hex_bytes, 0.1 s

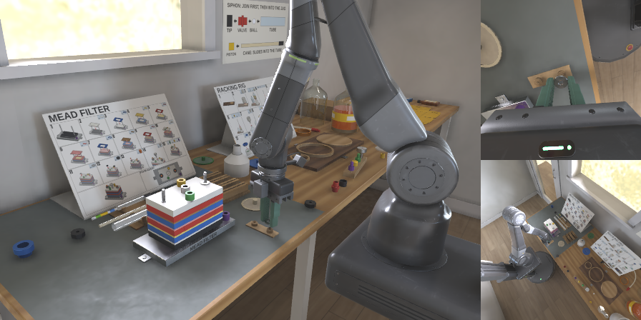R 86 480 832, 0 100 0, 60 0 -80, 24. Base. Camera 522, 1 36 93, 100 -3 0

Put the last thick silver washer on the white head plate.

75F7BE7008037FF7CDE5C800800800
